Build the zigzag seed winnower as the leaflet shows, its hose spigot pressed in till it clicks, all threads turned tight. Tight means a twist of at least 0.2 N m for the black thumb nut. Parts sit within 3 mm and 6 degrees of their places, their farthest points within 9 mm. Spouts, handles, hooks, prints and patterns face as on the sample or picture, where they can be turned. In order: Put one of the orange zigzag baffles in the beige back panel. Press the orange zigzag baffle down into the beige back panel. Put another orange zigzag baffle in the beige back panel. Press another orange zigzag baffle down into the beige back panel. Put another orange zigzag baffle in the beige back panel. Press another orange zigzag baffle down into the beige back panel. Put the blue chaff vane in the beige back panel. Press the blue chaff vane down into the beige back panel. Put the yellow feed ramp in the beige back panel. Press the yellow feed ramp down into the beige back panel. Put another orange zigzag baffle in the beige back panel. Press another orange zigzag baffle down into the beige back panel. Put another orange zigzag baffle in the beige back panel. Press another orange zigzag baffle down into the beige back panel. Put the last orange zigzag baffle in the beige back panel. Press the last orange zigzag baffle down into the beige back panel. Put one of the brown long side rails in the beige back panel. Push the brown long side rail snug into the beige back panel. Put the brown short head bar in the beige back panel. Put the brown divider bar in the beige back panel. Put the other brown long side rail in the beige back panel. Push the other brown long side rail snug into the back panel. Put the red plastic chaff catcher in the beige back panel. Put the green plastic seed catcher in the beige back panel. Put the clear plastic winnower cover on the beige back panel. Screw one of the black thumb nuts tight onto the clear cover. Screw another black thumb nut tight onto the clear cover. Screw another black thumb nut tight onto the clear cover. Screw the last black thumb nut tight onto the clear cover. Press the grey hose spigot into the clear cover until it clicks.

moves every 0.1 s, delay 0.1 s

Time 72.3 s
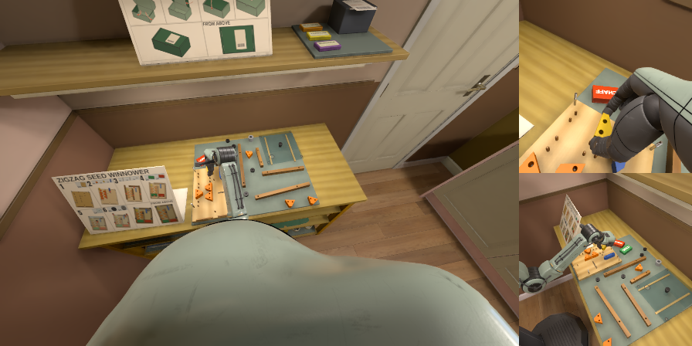C556 R427677378467594491473500596023t519526648i520584650m508553576r487551568e482653278 E480557

R470504503501508500500
R484508502
R495511501500501500500
R500508500
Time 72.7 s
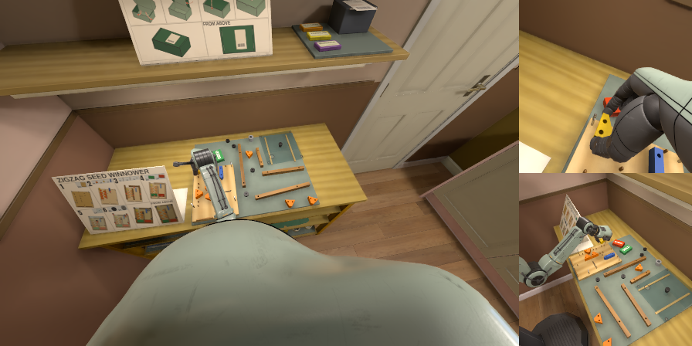C556 R415680379467594494483500599023t519526648i520584650m508553576r487551568e478653279 E480557

hold
hold
hold
R500500500500500499500
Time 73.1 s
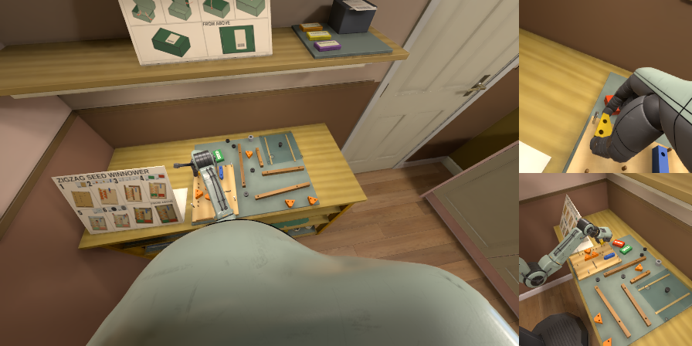C556 R415681379467594494483500599023t519526648i520584650m508553576r487551568e478653278 E480557

R499502500
R499506499500499499500
R500510499
R500511500
